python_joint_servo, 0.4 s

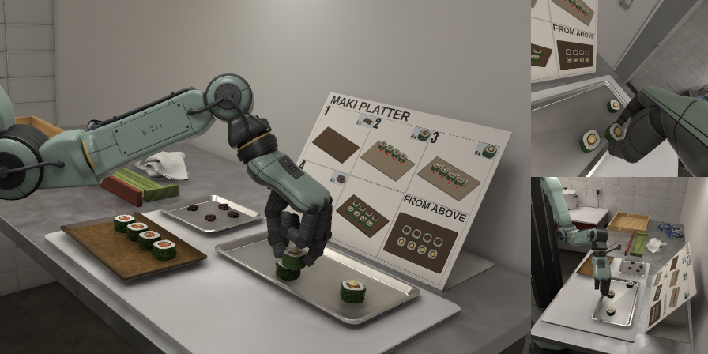R joints 14 23 91 -19 -84 28, 658 -197 78, 0 0 -100, 71 -71 0, 17, tips 20 29 148, 21 78 150, 8 52 83, -13 49 74. Torso joints 683. Base. Camera 302 -1022 473, 32 90 -29, 95 -32 7
arm.servo_j([0.238, 0.410, 1.590, -0.326, -1.458, 0.490])
arm.gripper.move(0.017)
arm.move_thumb(0.020, 0.029, 0.148)
arm.move_index(0.021, 0.078, 0.150)
arm.move_middle(0.008, 0.052, 0.083)
arm.move_ring(-0.013, 0.049, 0.074)
torso.move(0.683)
base.move(0.000, 0.000, 0.000)

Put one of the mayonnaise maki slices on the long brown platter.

arm.servo_j([0.162, 0.240, 1.893, -0.381, -1.621, 0.530])
arm.gripper.move(0.002)
arm.move_thumb(0.020, 0.033, 0.148)
arm.move_index(0.021, 0.075, 0.149)
